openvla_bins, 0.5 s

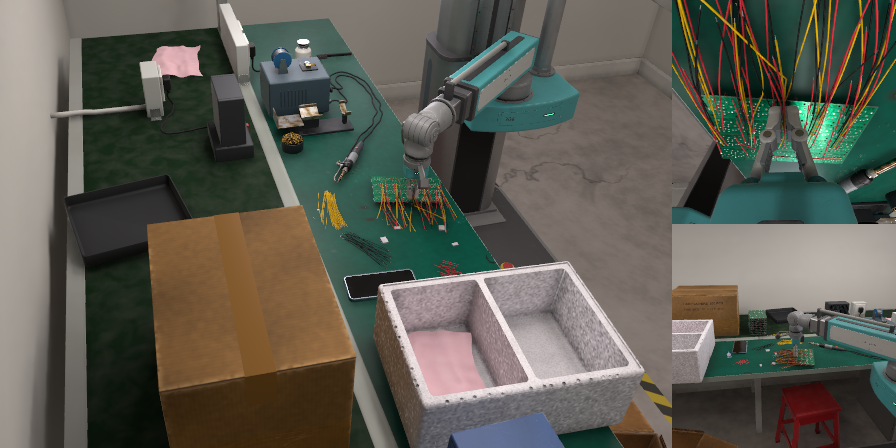R 200 -77 1838, -3 77 63, -99 8 -14, 3. Camera 1861, 3 -78 -62

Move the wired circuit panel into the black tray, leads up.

128 122 123 128 128 128 0
